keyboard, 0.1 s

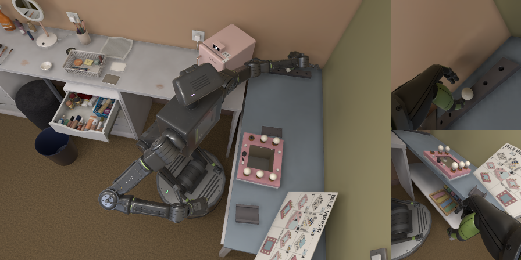R 15 1375 360, -3 96 27, 97 -3 23, 26, tips 15 18 124, 15 75 126, 6 43 74, -10 40 66, -21 39 59. L 627 1349 1252, -15 96 24, -29 18 -94, 49, tips 16 -15 124, 23 -79 125, 6 -79 126, -10 -40 66, -21 -39 59. Base. Camera 1441, 0 87 49, 100 0 0

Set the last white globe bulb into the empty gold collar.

R> x1 L> f7 w1
